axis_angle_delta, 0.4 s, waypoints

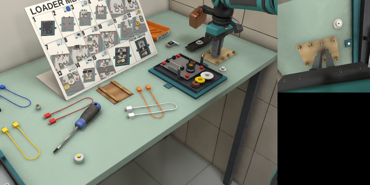R 647 177 870, 0 0 -100, -78 63 0, 13. Base. Camera -414 302 1460, 79 13 -61, 16 -99 0

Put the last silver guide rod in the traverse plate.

position: 0.0 0.0 0.0; rotation: -0.57 0.82 0.00 0.1; gripper: 0.0
base: 0.0 0.0 0.0
